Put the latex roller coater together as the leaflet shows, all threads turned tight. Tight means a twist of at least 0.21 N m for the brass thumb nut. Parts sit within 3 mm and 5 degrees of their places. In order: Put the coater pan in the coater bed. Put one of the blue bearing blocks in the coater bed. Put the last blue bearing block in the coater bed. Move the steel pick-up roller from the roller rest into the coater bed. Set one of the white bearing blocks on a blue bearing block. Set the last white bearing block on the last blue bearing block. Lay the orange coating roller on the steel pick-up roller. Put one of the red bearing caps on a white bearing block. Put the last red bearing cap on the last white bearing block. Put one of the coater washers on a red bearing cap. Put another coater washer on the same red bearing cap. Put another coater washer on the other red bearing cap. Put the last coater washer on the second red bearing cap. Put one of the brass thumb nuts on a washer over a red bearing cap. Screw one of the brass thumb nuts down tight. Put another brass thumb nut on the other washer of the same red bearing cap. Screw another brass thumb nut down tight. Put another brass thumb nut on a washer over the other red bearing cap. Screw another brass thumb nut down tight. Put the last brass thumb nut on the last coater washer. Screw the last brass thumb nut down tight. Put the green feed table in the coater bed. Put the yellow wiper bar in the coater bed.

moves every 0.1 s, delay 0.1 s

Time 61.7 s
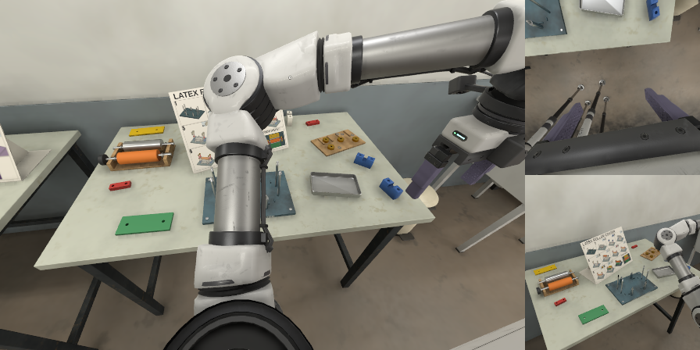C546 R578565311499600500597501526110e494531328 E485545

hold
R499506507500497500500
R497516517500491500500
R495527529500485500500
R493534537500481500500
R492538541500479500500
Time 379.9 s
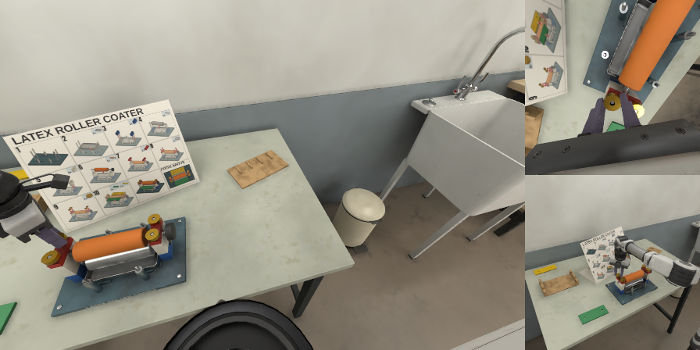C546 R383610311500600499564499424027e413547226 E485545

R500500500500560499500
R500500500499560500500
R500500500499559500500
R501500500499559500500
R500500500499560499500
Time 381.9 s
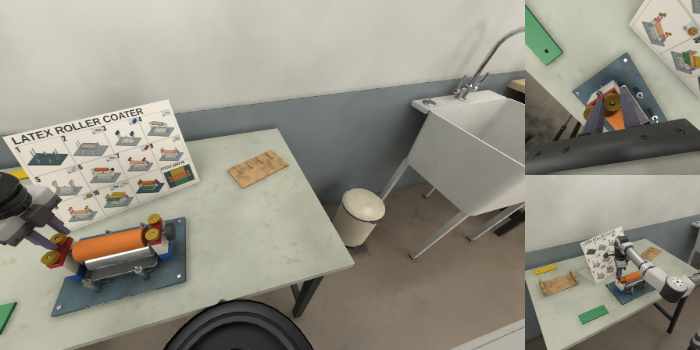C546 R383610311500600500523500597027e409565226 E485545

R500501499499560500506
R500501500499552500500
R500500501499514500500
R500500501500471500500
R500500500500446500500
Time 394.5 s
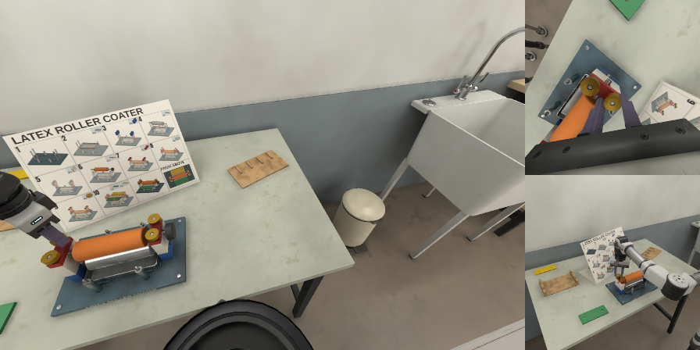C546 R383610311500600499408500540028e410561226 E485545

R500500500500513500500
R500500500500499500500
hold
hold
hold
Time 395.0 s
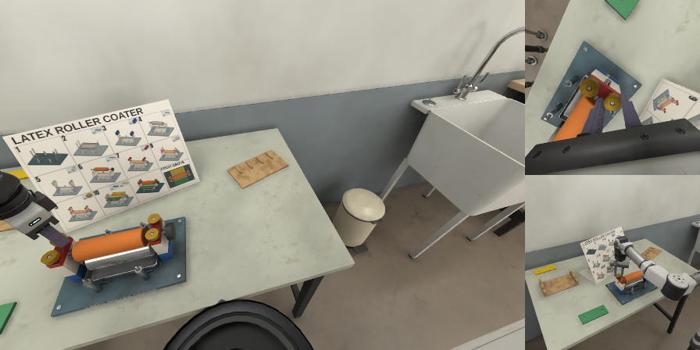C546 R383610311500600499410500543028e410561226 E485545

hold
R500500500500499500510
R500500500500499500505
hold
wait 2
R500499500
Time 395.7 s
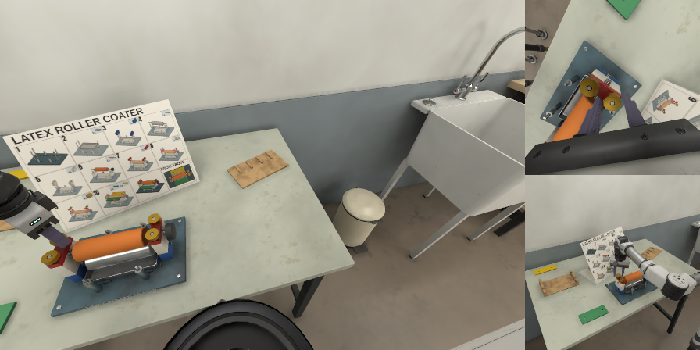C546 R383610311500600499410500543033e410561226 E485545

hold
hold
hold
E507502
E528507
E555514
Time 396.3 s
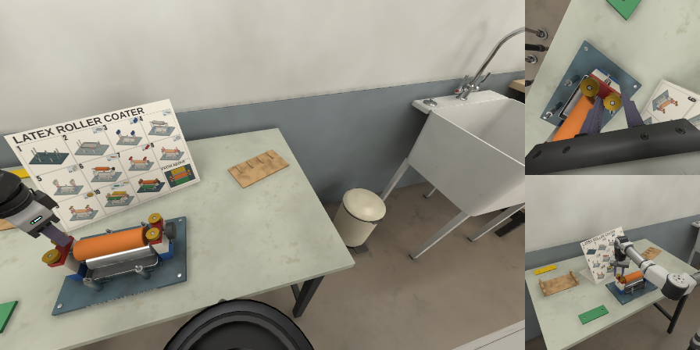C546 R386609314500600499411500545033e410561228 E486546

E574518
E572518
E550512
hold
hold
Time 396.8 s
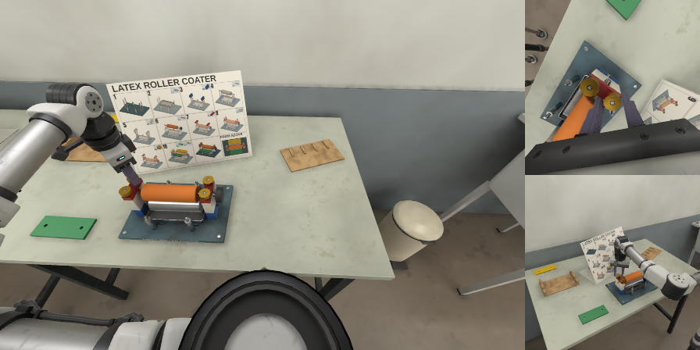C550 R415608346500600499428500569033e413559257 E503550

hold
hold
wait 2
R500494500500501500500
R500486500
R499475500
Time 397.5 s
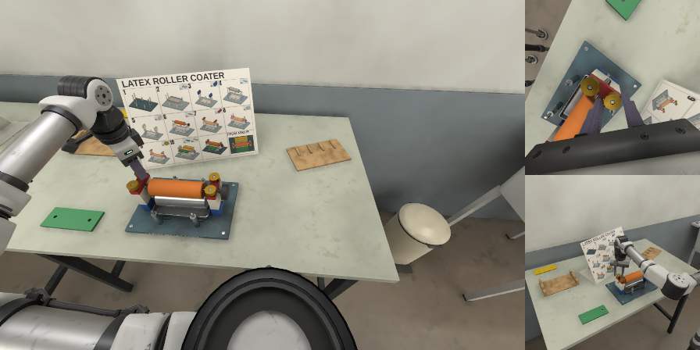C550 R417606347500600499430500571033e413558258 E504550

R496470499500501500540
R480482494500507500540
R463499489500515500540
R453516485500520500540
R453523485500521500538
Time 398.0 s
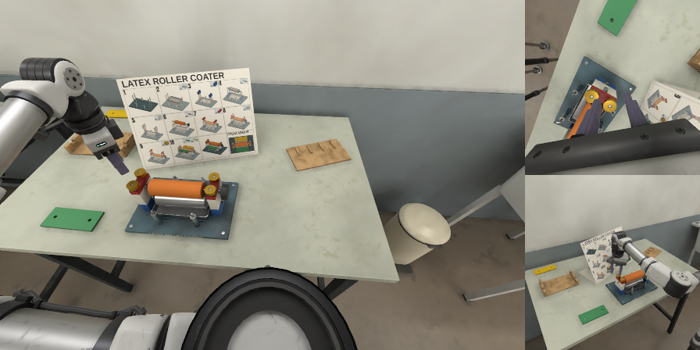C550 R404600343500600500443500582054e413557255 E504550

R455527485500521500500
R455528486500520500500
R455528486500520501500
R455528486500520501500
R456528486500519501500
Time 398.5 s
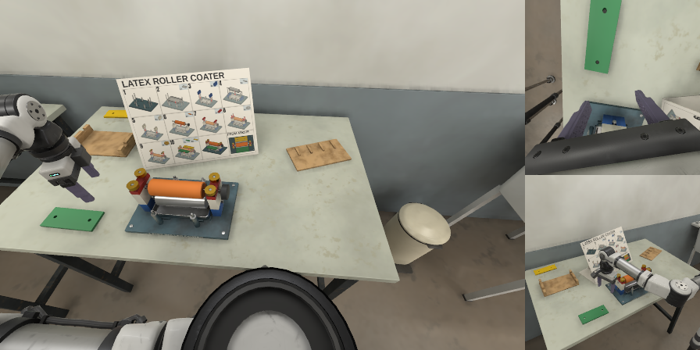C550 R381614336500600500475500597078e412565252 E504550

R456528486500519501500
R457528487500519500500
R459525488500518500500
R467521490500515501500
R476515492500511501500
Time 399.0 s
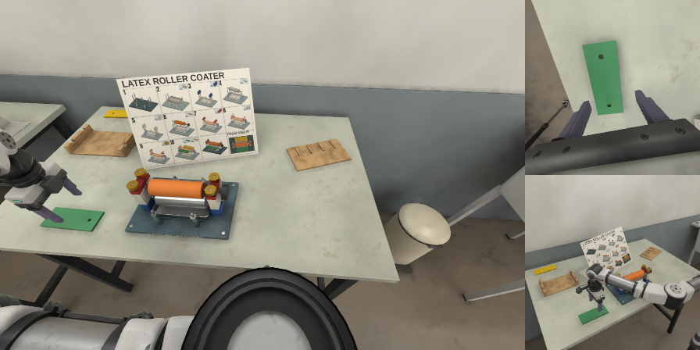C550 R361627330501600500506500600078e412572256 E504550

R487508496500506501500
hold
hold
hold
R504510499
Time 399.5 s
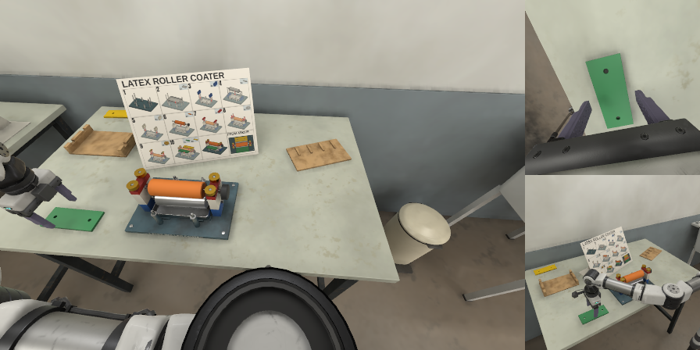C550 R357630329500600500511500599078e412572257 E504550

R507520498
R506524498
R502518499
R500511500
R500504500
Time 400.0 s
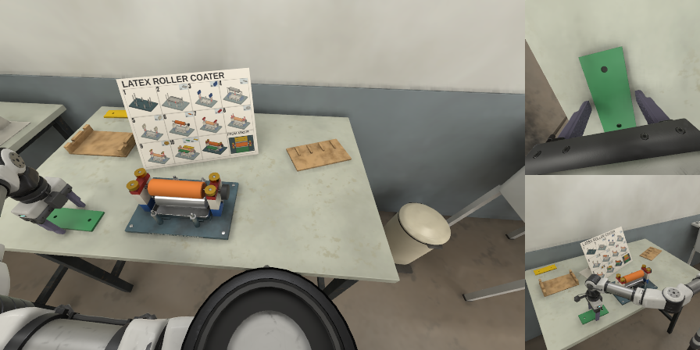C550 R359638328500600500511500599078e412577255 E504550

hold
R500499500500500500473
hold
R500500500
hold
hold
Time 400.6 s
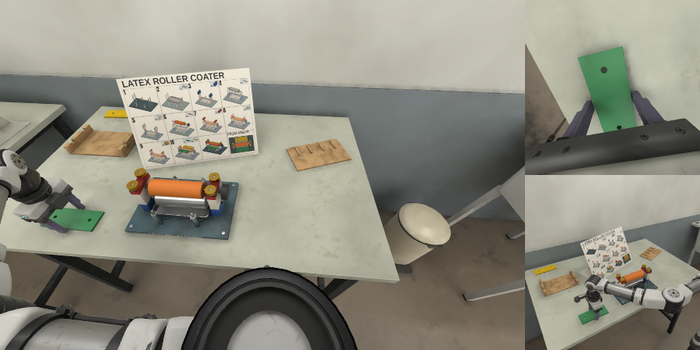C550 R359638328500600500511500599064e412577255 E504550

hold
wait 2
R500484500
R500469500
R500461500
R500467500
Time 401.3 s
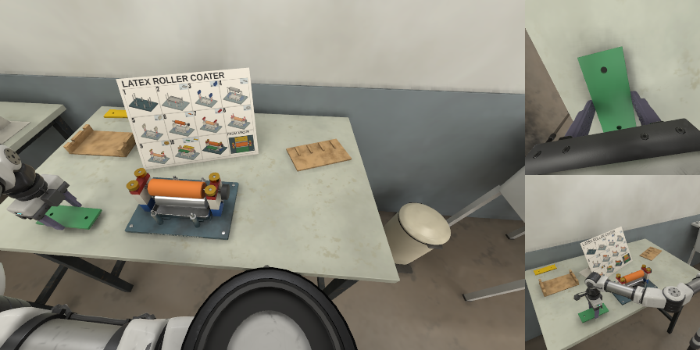C550 R359631328500600500511500599063e412572255 E504550

R500480500
hold
hold
hold
B496500500
B484500500
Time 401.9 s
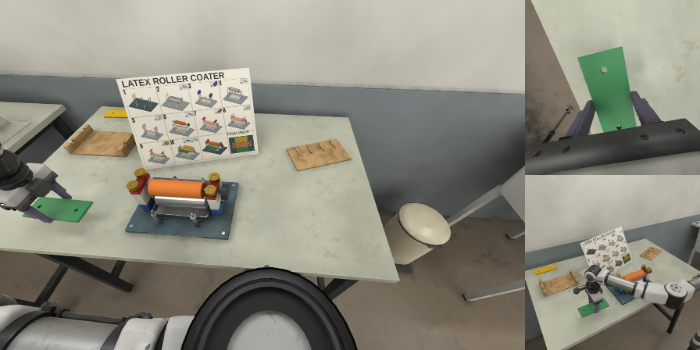C550 R359624328500600500511500599063e412569255 E504550

B469500500
B462500500
B467500500
hold
hold
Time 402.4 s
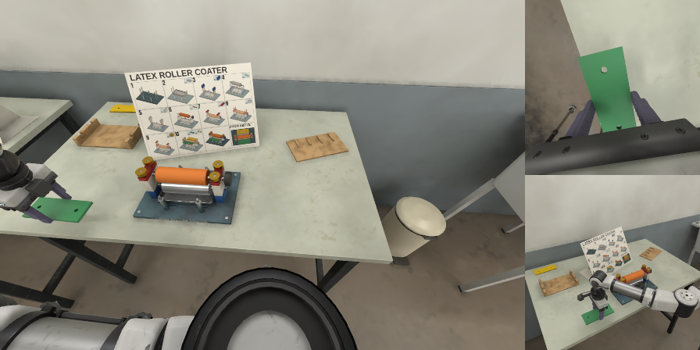C550 R359624328500600500511500599063e412570256 E504550

hold
hold
hold
hold
hold
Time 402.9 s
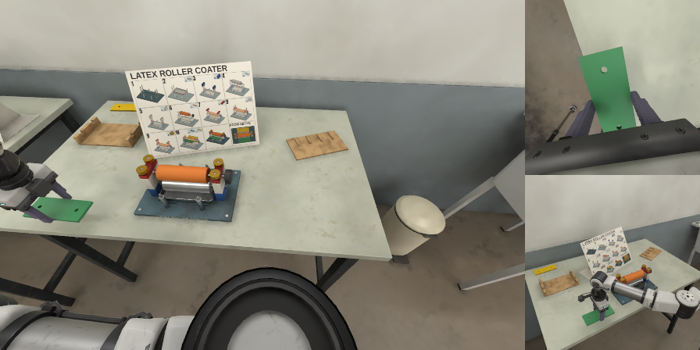C550 R359624328500600500511500599063e412569255 E504550

R515494501501500500500
R531488503502500500500
R545482504503500500500
R552480506503499499500
R556479506503499499500
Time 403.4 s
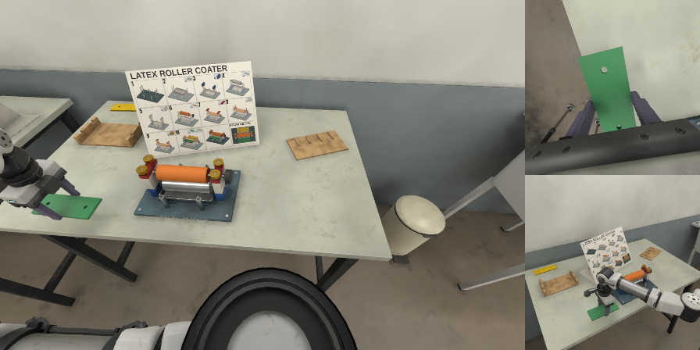C550 R372619329499600503511497599063e412567246 E504550

R557478506503500499500
R557478506503500499500
R557478506503500498500
R557479506503499498500
R557479506504499499500
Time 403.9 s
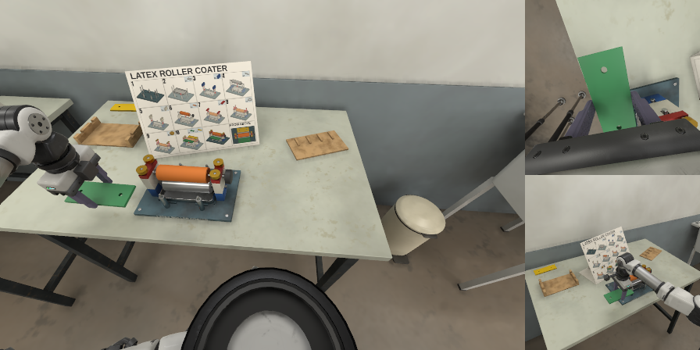C550 R401608332500600508510492599063e413563239 E504550

R557478506504500499500
R557479506504500499500
R558482506504500499500
R558488506504500499500
R548507505
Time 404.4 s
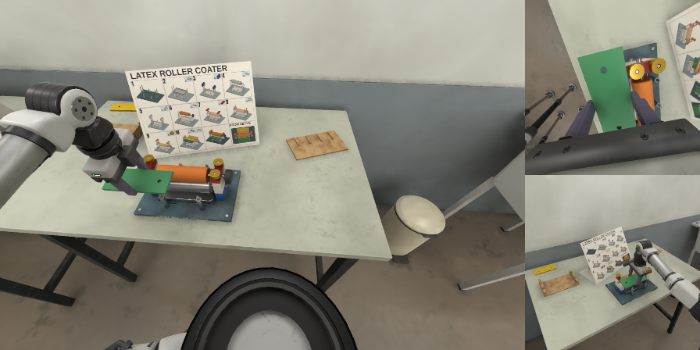C550 R430599334501599515509485598063e414558239 E504550

R536525504501500499500
R520535502
R507533501
R500524500
R499514500
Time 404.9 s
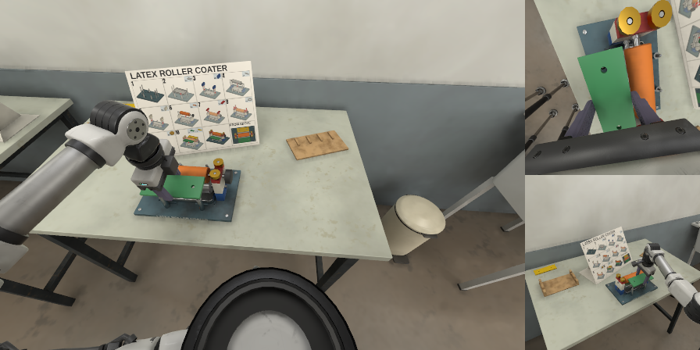C550 R442612336502599516508483598063e413564241 E504550

R500507500
R500505500
R500504500
R500503500
hold
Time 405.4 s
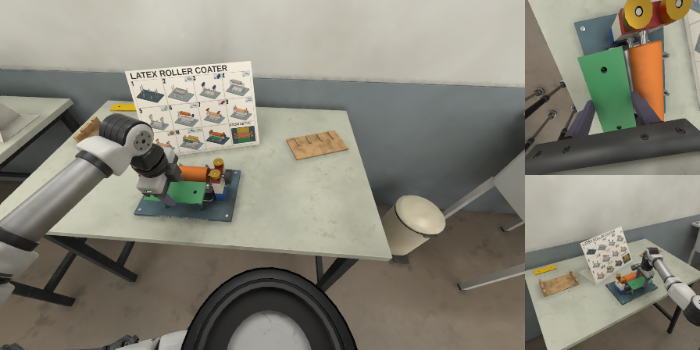C550 R442615336502599516508483598063e413565241 E504550

hold
R500500500
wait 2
R500501500
R500503500
R500505500501500501500
R500506500
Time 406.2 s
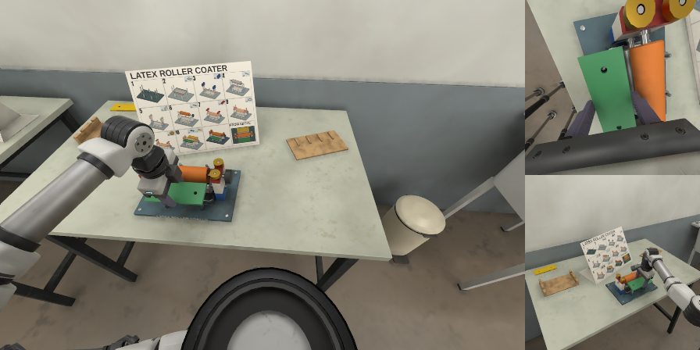C550 R442616336502599517508483598063e413566241 E504550

R500506500
R499506500
R500506500
R500506500
R500505500
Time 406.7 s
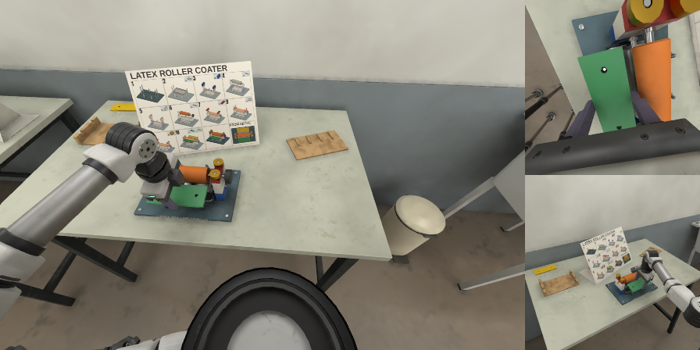C550 R442620336501598517509483598063e413568241 E504550

R499505500
R500506500
R500505500
hold
R500499500
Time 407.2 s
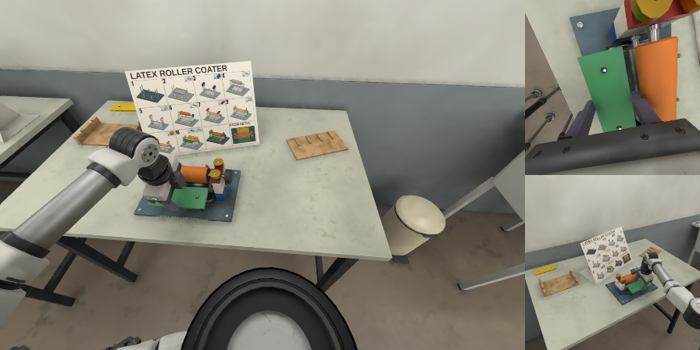C550 R442622336501598517508483598063e412569241 E504550

hold
hold
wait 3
R500500500500500500510
R500500500500500500505
hold
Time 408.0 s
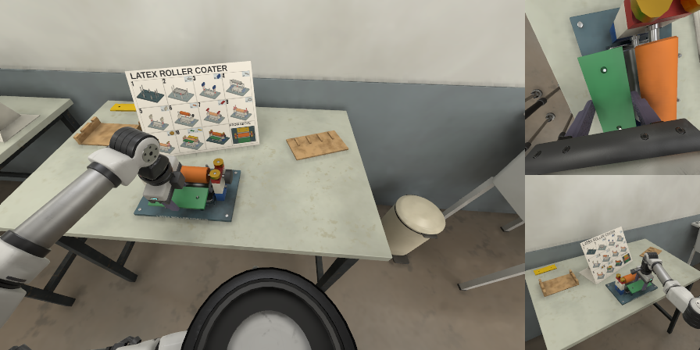C550 R442622336501598517508483598069e412568241 E504550

hold
hold
hold
hold
hold
R500488497
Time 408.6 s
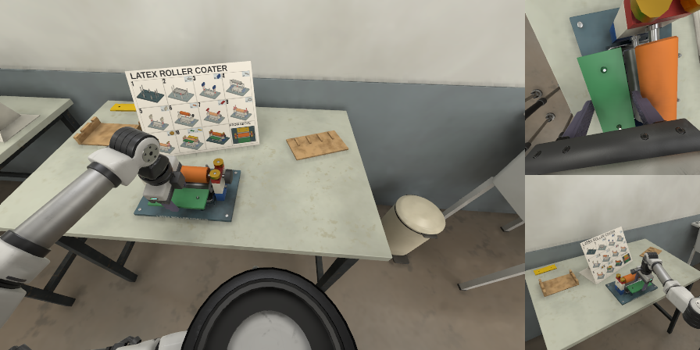C550 R442622336501598517508483598068e412568241 E504550

R500475495
R499467496
R500465499
R500461500
R501457500
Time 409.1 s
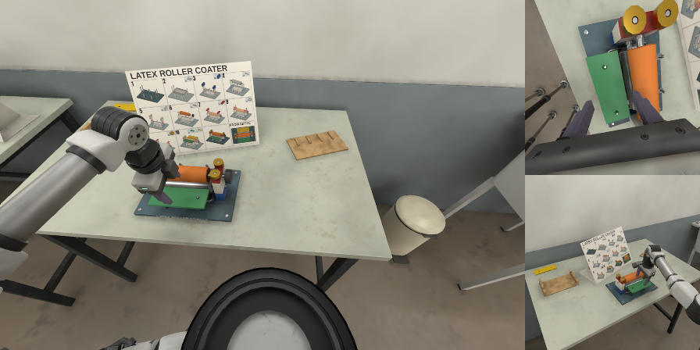C550 R442606335501598517508483598068e413560240 E504550

R500461500
R500470500
R500484500
hold
hold
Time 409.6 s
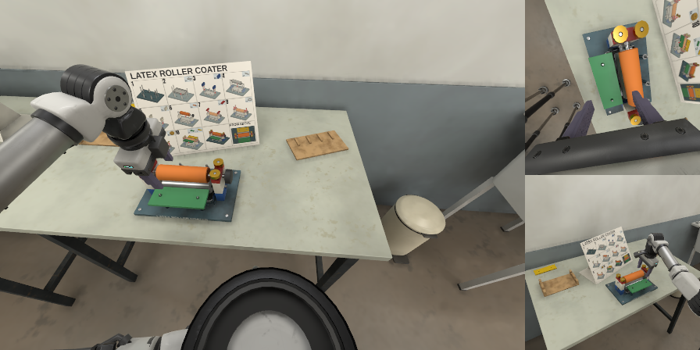C550 R442594335501599517508483598068e414554241 E504550

hold
B500501500
B501503500
B503506500
B505510500
B507514500
B508518500
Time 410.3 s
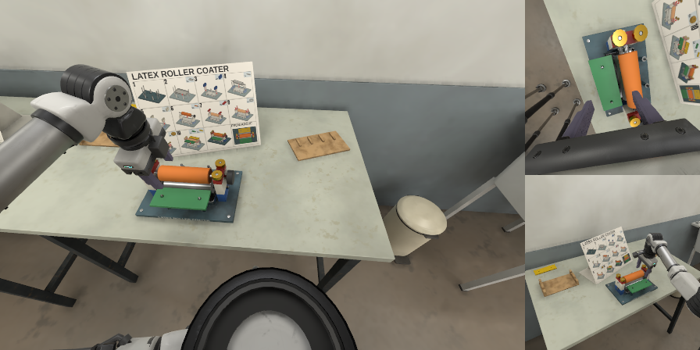C550 R442594335501599517508483598068e413554241 E504550

B509521500
B510524500
B512527501
B514530501
B515533500
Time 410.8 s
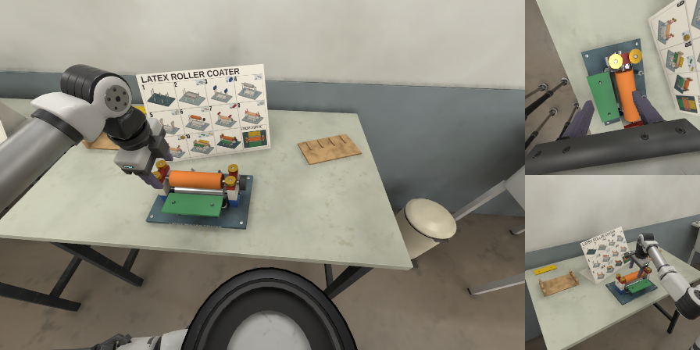C550 R442594335501598517508483598068e413554242 E504550

B516536500
B517538500
B518540501
B518542500
B519544501
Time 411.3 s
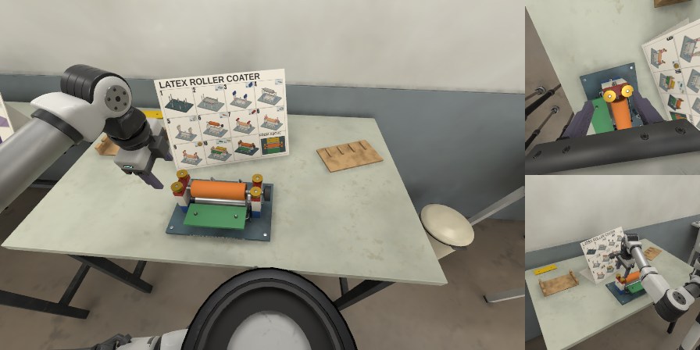C550 R442594335501599517508483598068e412554242 E504550

B520545500
B521546501
B521547500
B521548501
B521548500
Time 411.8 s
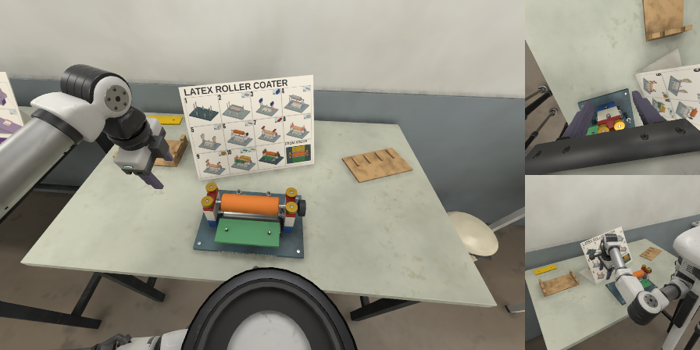C550 R442594335501599517508483598068e414554241 E504550

B522548501
B522548500
B522548501
B521547500
B520546501
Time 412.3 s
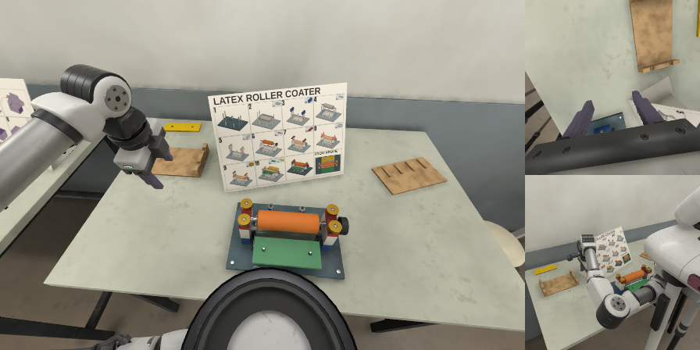C550 R442594335501599517508483598068e412554242 E504550

B519545500
B519543500
B519541500
B518539501
B517537501
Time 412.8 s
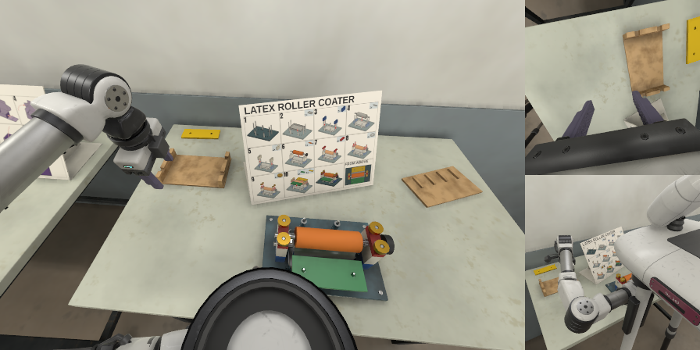C550 R442594335501599517508483598068e412554242 E504550

B515535500
B514532500
B513529500
B512526501
B510523500
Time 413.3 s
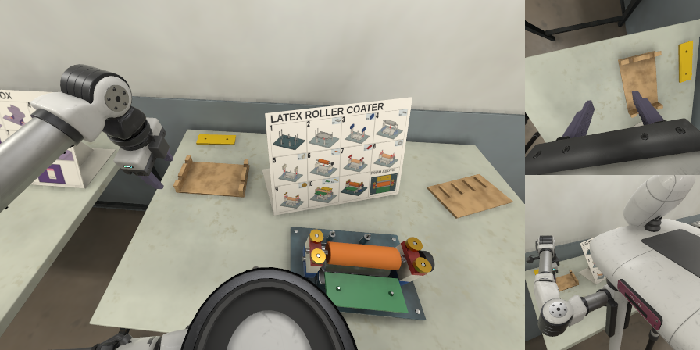C550 R442594335501599517508483598068e413554241 E504550

B508520500
B507516500
B506513500
B504509500
B502505500
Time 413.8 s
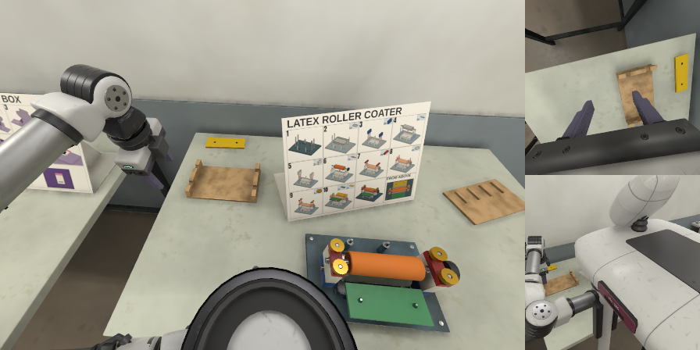C550 R442594335501599517508483598068e414554241 E504550

hold
hold
hold
hold
R503506512499500500500
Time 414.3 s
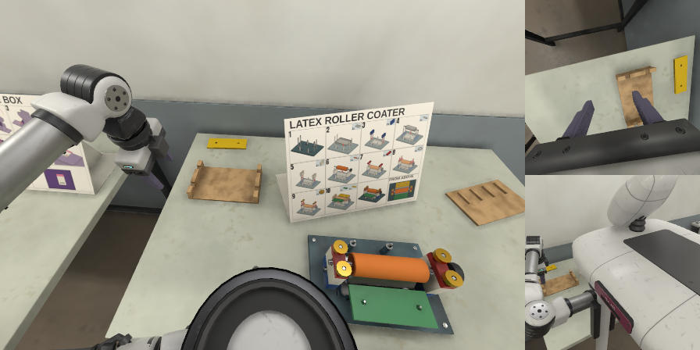C550 R442594335501599517508483598068e414554241 E504550

R508512526
R512518539498500500500
R513520544497499500500
R513522547497499500500
R514522548497499500500
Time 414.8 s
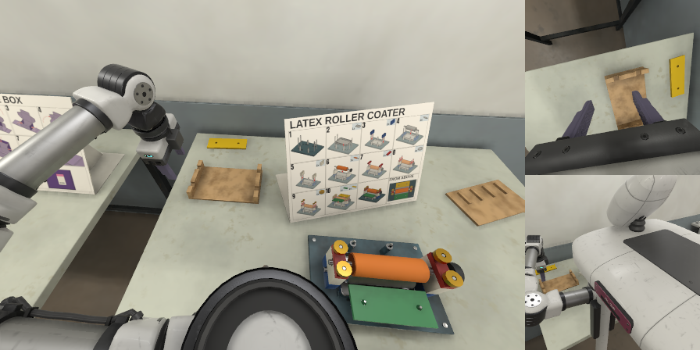C550 R446601351501599513508487599068e415555262 E504550

R514522549497499500500
R514522549497499501500
R514523548498499501500
R514522548498500500500
R514522548497500500500
